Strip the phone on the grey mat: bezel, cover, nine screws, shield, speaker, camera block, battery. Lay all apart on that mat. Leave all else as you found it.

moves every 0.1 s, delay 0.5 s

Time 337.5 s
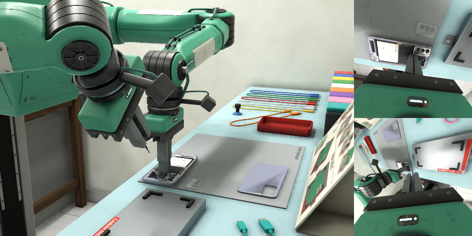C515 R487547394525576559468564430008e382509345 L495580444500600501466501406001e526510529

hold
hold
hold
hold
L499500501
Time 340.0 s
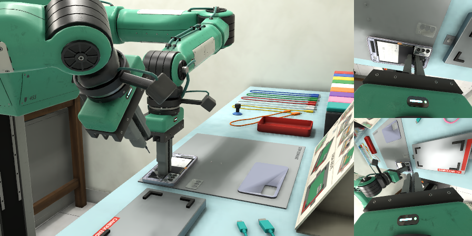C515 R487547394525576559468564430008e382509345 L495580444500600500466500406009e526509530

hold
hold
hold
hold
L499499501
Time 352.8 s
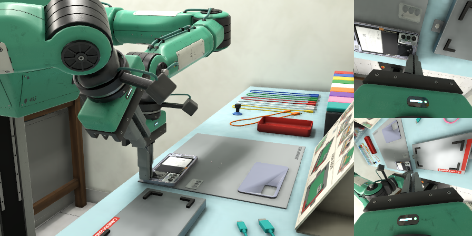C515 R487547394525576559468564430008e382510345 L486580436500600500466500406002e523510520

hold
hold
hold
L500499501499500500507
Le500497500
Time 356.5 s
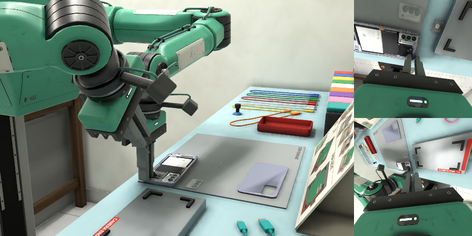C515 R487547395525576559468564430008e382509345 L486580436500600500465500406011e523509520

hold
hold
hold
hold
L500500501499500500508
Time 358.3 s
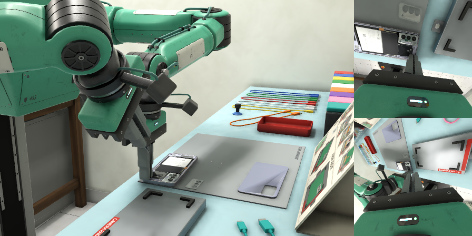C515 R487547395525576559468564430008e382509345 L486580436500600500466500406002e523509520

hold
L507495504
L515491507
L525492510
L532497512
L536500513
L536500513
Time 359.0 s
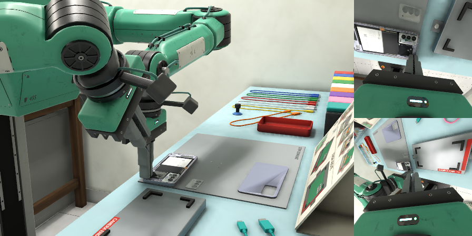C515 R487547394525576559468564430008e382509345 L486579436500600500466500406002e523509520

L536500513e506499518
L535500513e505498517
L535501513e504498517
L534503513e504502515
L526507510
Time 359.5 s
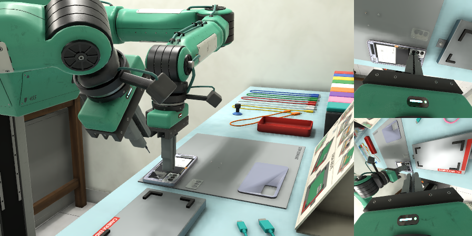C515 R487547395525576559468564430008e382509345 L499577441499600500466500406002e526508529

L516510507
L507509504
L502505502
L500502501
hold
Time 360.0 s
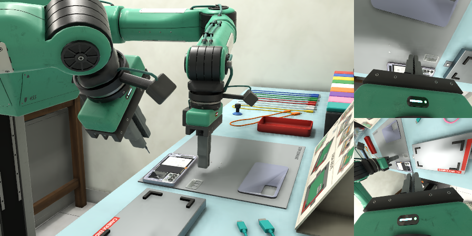C515 R487547395525576559468564430008e382509345 L518578447499600500465500406002e529508538

hold
L499499501500500500514
L499499501500500500507
L499498501
L499493501
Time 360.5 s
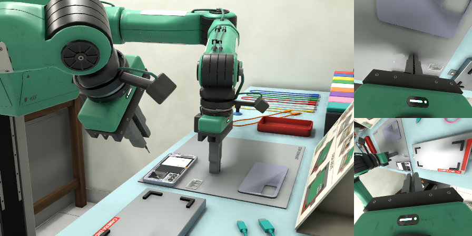C515 R487547394525576559468564430008e382509345 L522582449500600500465500406002e529510540

L497487499
L484483493
L469484486
L459490481
L457496480e491496470
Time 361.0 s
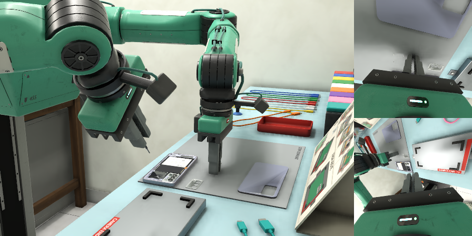C515 R487547394525576559468564430008e382509345 L522582449500600500466500406008e529510540

L457499480e490500469
L459500481e489501470
L467503485
L478505490
L490503496
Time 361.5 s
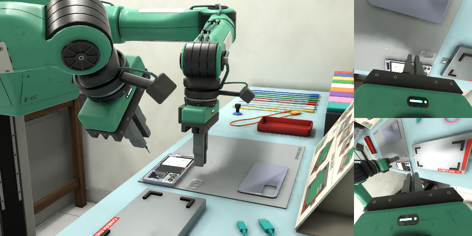C515 R487547395525576559468564430008e382509345 L514576445500600500465500406008e528507534

L496501500
hold
hold
hold
hold
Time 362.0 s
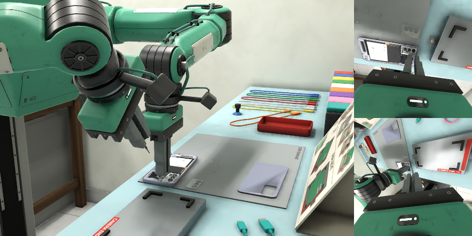C515 R487547394525576559468564430008e382509345 L494577434500600501466500406008e523507521

hold
L500503501
L500507501
L500508501
L499505501
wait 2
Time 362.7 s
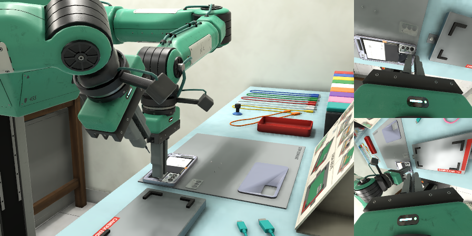C515 R487547394525576559468564430008e382509345 L493578434500600500465500406008e523508520

L499500501500500500503
L499500501500500500503
L500500501500500500495
hold
hold
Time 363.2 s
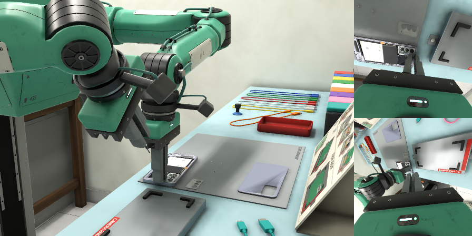C515 R487547395525576559468564430008e382509345 L493580434500600500466500406008e523509520

hold
hold
hold
L500500502500500500497
hold
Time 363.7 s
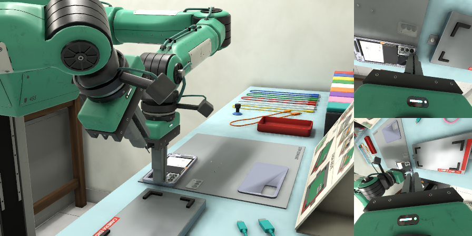C515 R487547394525576559468564430008e382509345 L493580434500600500466500406002e523509520

hold
L500500502500500500508
hold
hold
hold
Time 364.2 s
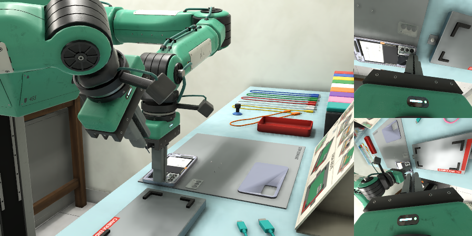C515 R487547394525576559468564430008e382509345 L493580434500600500465500406002e523509520

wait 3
L499498501
L499496501
hold
L500497501
hold
hold
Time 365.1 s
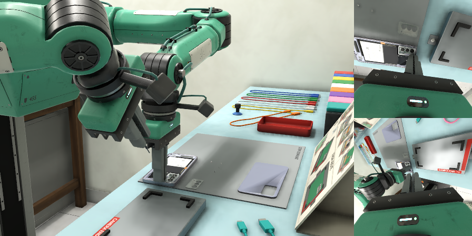C515 R487547395525576559468564430008e382509345 L493580434499600500465500406002e523510520

hold
L506495504
L515491506
L524493509
L530498512
L534500513
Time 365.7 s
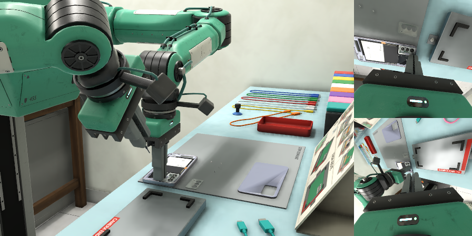C515 R487547394525576559468564430008e382509345 L493579434499600500465500406002e523509520

L534500512e506499516
L533501512e505499514
L531502511
L523508509
L514511506
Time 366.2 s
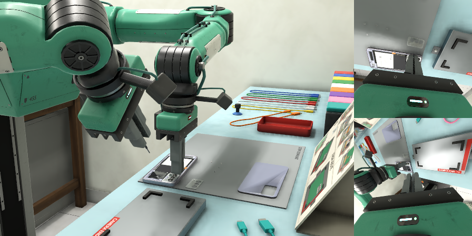C515 R487547395525576559468564430008e382509345 L502577437499600500465500406002e525508526

L506510503500500499500
L502505502
hold
L499500501500500500508
hold
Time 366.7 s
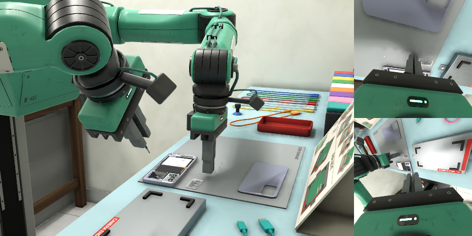C515 R487547395525576559468564430008e382509345 L518579442499600500466500406002e528509533

hold
hold
hold
L499500501500500500514
L499500501500500500507
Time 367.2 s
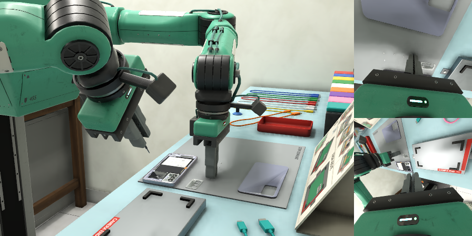C515 R487547394525576559468564430008e382509345 L520582443500600500465500406002e528510534

hold
hold
L500496501
L499490501
L490484499
L473482496
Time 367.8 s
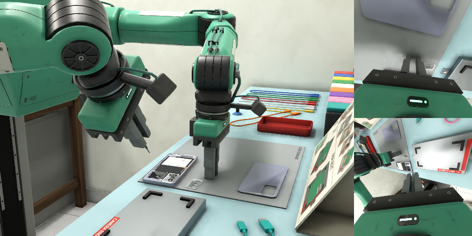C515 R487547394525576559468564430008e382509345 L520582443500600500465500406016e528511534

L459486493e496493487
L453493491e494495482
L457500492e493499480
L466505495e494504483
L479505497e497505490
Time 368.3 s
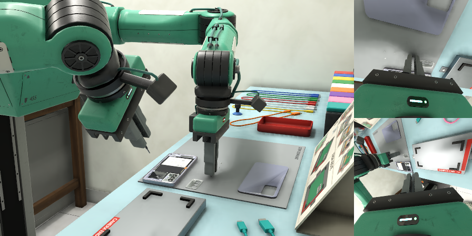C515 R487547394525576559468564430008e382509345 L519580443500600500466500406008e528509533

Le498503495
L498501501
hold
hold
hold
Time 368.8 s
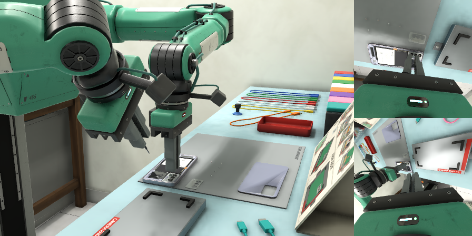C515 R487547394525576559468564430008e382509345 L498577438500600501465501406008e525507525

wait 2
L499503501
L498506501
L499507501
L500504501
hold
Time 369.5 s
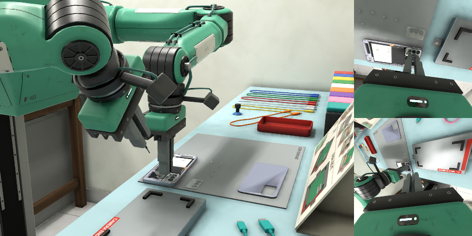C515 R487547394525576559468564430008e382509345 L496578438500600501465500406008e525508524

hold
hold
hold
L499499501499500500503
L499499501499500500503
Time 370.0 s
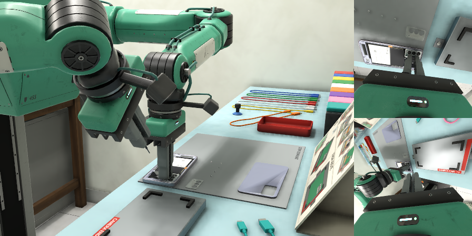C515 R487547394525576559468564430008e382509345 L496580438500600501465500406008e524509524

L499500501500500500495
hold
hold
hold
hold
hold
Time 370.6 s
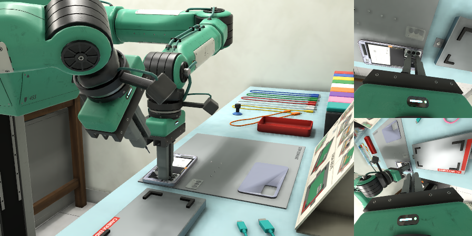C515 R487547394525576559468564430008e382509345 L496580438500600500465500406011e525509524

L500499501500500500505
hold
hold
hold
hold
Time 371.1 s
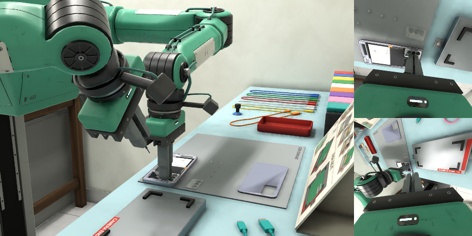C515 R487547394525576559468564430008e382509345 L496580438500600500466500406003e524509524

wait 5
L499499502500500500504
L499499502500500500504
L499500501499500500497
hold
L500499501500500500500
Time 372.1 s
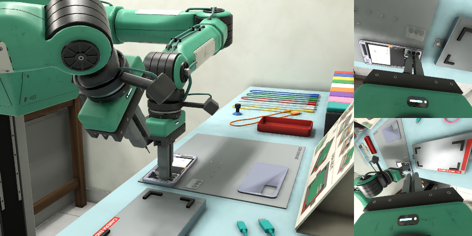C515 R487547394525576559468564430008e382509345 L496580437500600500466500406006e524509524

hold
hold
hold
hold
L499499501500500500497
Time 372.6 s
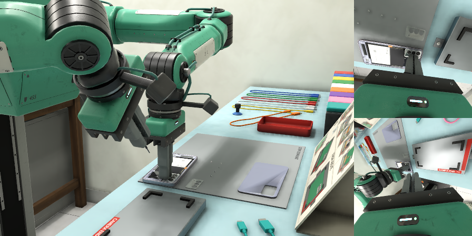C515 R487547395525576559468564430008e382509345 L496580438500600500466500406003e525509524

hold
hold
L499500501500500500509
hold
hold
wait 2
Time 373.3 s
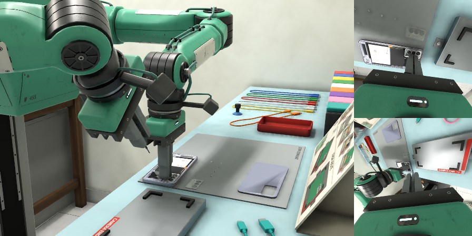C515 R487547394525576559468564430008e382509345 L496580438500600500466500406001e525509524

hold
hold
L500497501
L500495501
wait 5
L505494504
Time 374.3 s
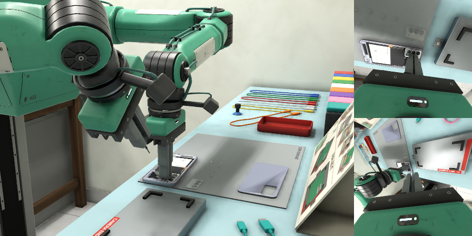C515 R487547394525576559468564430008e382509345 L496580438500600501466500406002e525509524

L512491508
L520493512
L525498515
L528501516e507500519
L526504514e505500517
L518508510e503504511
L510511507e502505505
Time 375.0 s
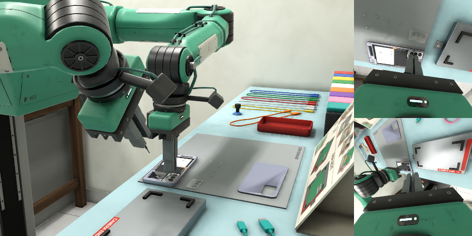C515 R487547394525576559468564430008e382509345 L499577439500600500466500406002e525508526

Re501499500 L504509504e501506503
L501505501e500505501
Le500501499
hold
hold
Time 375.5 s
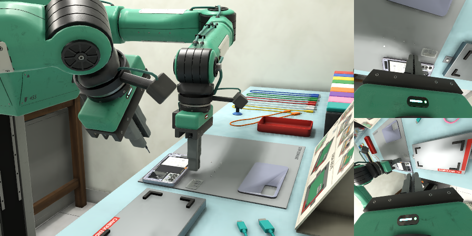C515 R487547395525576559468564430008e382509345 L511580446499600500465500406002e528508535

hold
L500500502500500500514
L500499502500500500507
L499499501
hold
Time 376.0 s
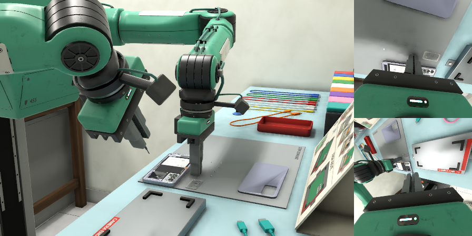C515 R487547394525576559468564430008e382510345 L512582446500600500466500406002e528509535

L499499501499499500500
L500496501499492500500
L500492501500485500500
L499490501500481500500
L499491501500480500500
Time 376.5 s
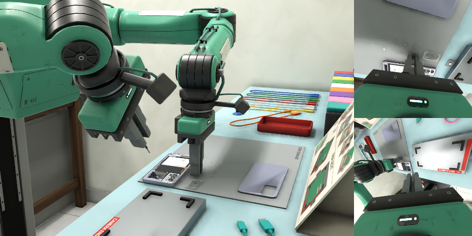C515 R487547395525576559468564430008e382510345 L512582446500600501466500406008e528509535

L498491501500480500500
L498491500500481500500e499493497
L496492499500481499500
L495493499500480499500
L494495498500480500500
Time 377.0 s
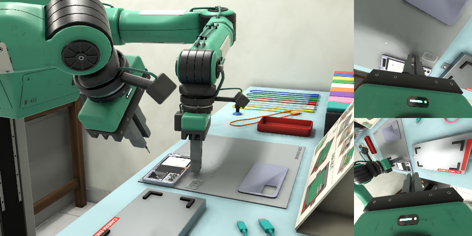C515 R487547394525576559468564430008e382510345 L512580446499600500483500402008e528509536

L493497498500481500500
L492498498500481500500
L492498498500481500500
L492499497499481500500
L492501497499481500500
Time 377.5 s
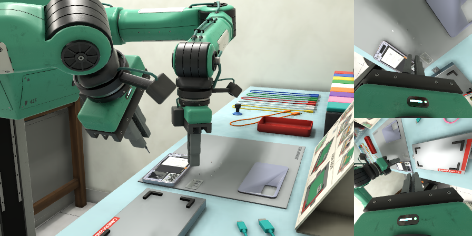C515 R487547394525576559468564430008e382510345 L510576445500600500522500402008e528506535

L491503497500484500500e498501493
L491505497500488500500e498502493
L494504498500494500500e498500494
Le499501497
hold
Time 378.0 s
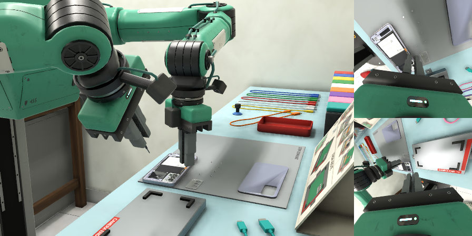C515 R487547394525576559468564430008e382510345 L506575443500600500554500416008e527506533

hold
hold
hold
hold
Re502494500 L499504502
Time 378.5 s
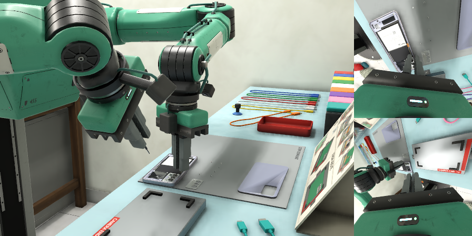C515 R487547394525576559468564430008e382510345 L504577442500600500565500424008e527506530

L499508503
L499508502
L499506502
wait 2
L500500501
hold
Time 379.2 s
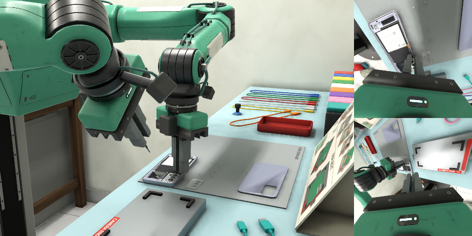C515 R487547395525576559468564430008e382508345 L504579442500600500565500424008e527506530

hold
L500500501500500500503
L500500501500500500503
L499500501500500500495
hold
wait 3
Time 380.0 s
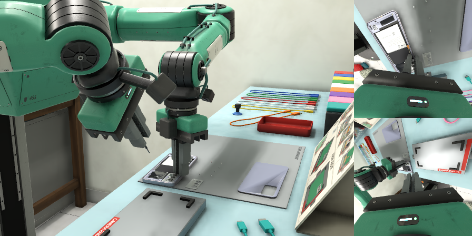C515 R487547394525576559468564430008e382508345 L504580442500600500565500424012e527507530

hold
L500499501500500500505
hold
hold
hold
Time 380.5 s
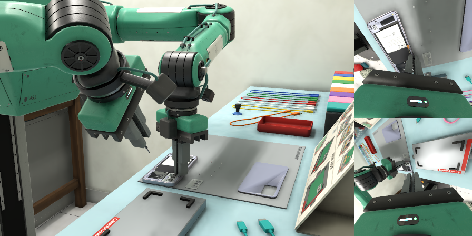C515 R487547395525576559468564430008e382508345 L504580442500600500565500424003e527507530

hold
L500500501
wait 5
L499500501499500500503
L499500501499500500503
L499500501500500500497
hold
hold
hold
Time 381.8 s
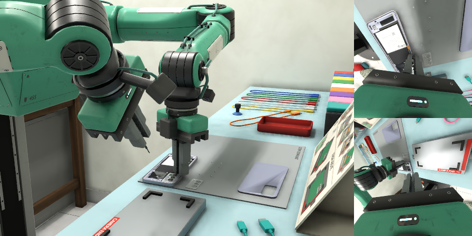C515 R487547394525576559468564430008e382508345 L504580442500600500565501424006e527507530

hold
hold
L500500501500500500497
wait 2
L500500501499500499509
hold
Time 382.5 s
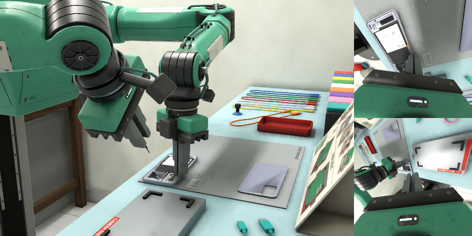C515 R487547395525576559468564430008e382508345 L504580442500600500565500424002e527507530

hold
hold
hold
hold
hold
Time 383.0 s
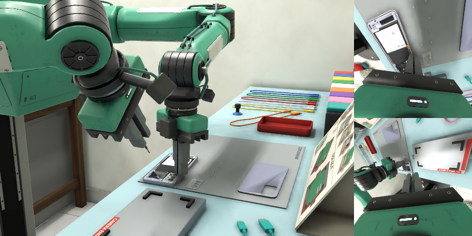C515 R487547394525576559468564430008e382508345 L504580442500600500565500424002e527507530

L500496501
L503492501
L512491502
L522492504
L531496504
L536499504e502501506
L537501504e502502507
L536502504e502503505
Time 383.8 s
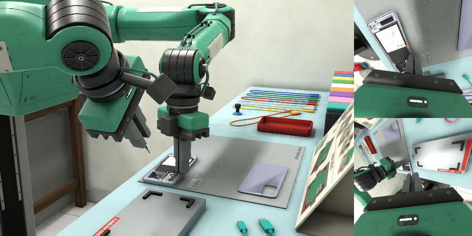C515 R487547394525576559468564430008e382508345 L504579442500600500565500424002e527506530

Re502503500 L527508504e501506502
L517512503500500500500
L507510502
L502505501
hold
